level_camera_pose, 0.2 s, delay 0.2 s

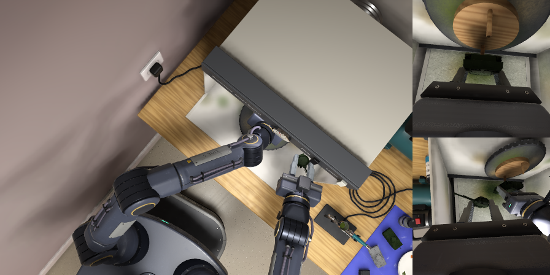R 272 1028 16, 28 53 80, -94 0 33, 35. L 220 1095 176, 49 64 59, -77 0 64, 55. Camera 1190, 0 100 8, 100 0 0
R568757254528553580406500533035 L555774294549564559423500564055

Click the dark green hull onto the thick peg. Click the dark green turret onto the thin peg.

R568757254528553580406500533025 L555776294549564559423500564046
